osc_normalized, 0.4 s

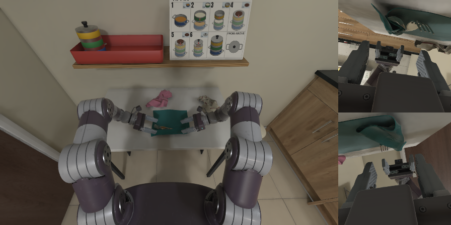R 471 -88 62, -1 89 -45, -100 -1 1, 63. L 473 86 63, -2 -89 -46, 100 -1 -2, 77. Base. Head 0 48. Camera 22 0 690, 67 0 -74, 0 -100 0

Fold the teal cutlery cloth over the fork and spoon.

[0.004, 0.010, -0.012, 0.000, 0.000, 0.000, -0.34, 0.015, -0.019, -0.019, 0.001, -0.008, 0.004, -0.68, 0.000, 0.000, 0.000, 0.000, 0.000]
